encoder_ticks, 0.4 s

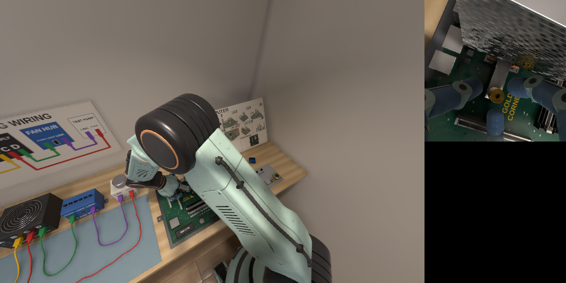R joints -33 35 107 -34 55 -114, 391 145 53, 0 -48 -87, -99 10 -5, 29, tips 0 -23 146, 20 11 146, -20 12 146. Torso joints 292. Base. Camera 43 172 697, 63 -33 -70, -47 -88 0
1673,2452,3262,1656,2671,746,29,0,-23,146,20,11,146,-20,12,146,292,0,0,2048

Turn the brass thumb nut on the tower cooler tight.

1711,2409,3308,1707,2579,681,20,0,-19,146,15,9,146,-16,10,146,292,0,0,2048
